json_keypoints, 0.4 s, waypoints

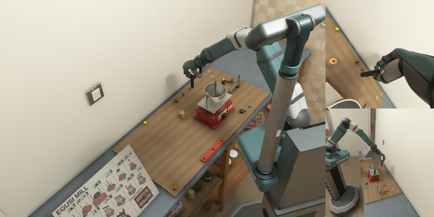R 627 247 259, 19 -18 -97, 74 67 2, 10, tips 14 34 124, 24 59 125, 6 58 125. Base. Camera -659 627 1378, 70 -11 -71, -23 -97 -8
{"arm": {"points": [605.1, 268.8, 375.1, 616.5, 237.1, 259.0, 638.4, 256.9, 259.5], "thumb": [14.0, 33.8, 124.4], "index": [24.0, 59.1, 125.1], "middle": [6.5, 57.5, 125.3]}, "base": [0.0, 0.0, 0.000]}

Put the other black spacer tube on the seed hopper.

{"arm": {"points": [494.4, 236.5, 455.2, 509.2, 208.2, 339.0, 523.7, 222.0, 339.2], "thumb": [13.7, 44.9, 121.3], "index": [23.1, 55.0, 123.6], "middle": [6.5, 51.8, 122.5]}}
